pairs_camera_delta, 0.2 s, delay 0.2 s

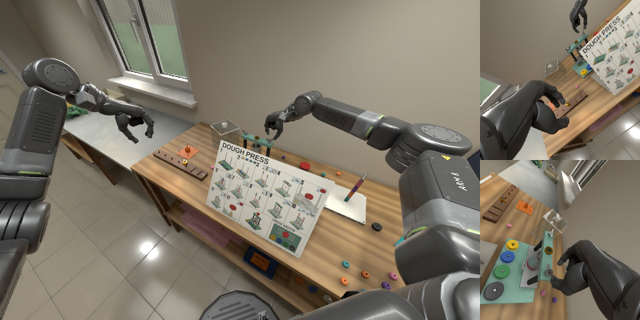R 143 -114 724, -4 67 74, -63 -59 51, 15, tips 15 26 124, 15 69 125, 6 43 71, -10 41 62, -22 40 57. L -323 -78 528, 0 74 68, -64 52 -56, 27, tips 15 -26 125, 24 -68 125, 6 -68 125, -10 -40 66, -21 -39 59. Base. Head -15 42. Camera 638, 0 -74 -68

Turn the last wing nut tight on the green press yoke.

R: position x=+8 y=-10 z=+6 rotation rx=+2.0 ry=-2.8 rz=+3.2 grip=-1 thumb thumb_x=+0 thumb_y=+0 thumb_z=+0 index index_x=+0 index_y=+0 index_z=-1 middle middle_x=+0 middle_y=+0 middle_z=+3 ring ring_x=+0 ring_y=+0 ring_z=+2 little little_x=+1 little_y=+0 little_z=+2 | L: position x=+1 y=+0 z=+0 grip=-1 thumb thumb_x=+0 thumb_y=+0 thumb_z=+0 index index_x=+0 index_y=+0 index_z=+0 middle middle_x=+0 middle_y=+0 middle_z=+0 ring ring_x=+0 ring_y=+0 ring_z=+0 little little_x=+0 little_y=+0 little_z=-1 | base forward=+0 left=+0 turn_left=+0.0
